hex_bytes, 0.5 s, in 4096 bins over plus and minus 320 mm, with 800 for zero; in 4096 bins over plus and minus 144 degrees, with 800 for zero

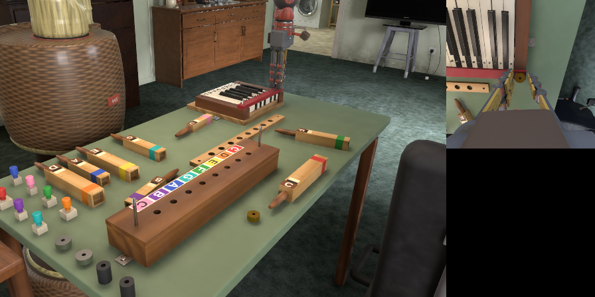R 207 379 1318, 1 100 0, 51 -1 86, 33. Base. Camera 468, 1 44 90, 100 -3 0

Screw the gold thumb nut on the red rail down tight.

7FD7FD8008018017D5E20800800800
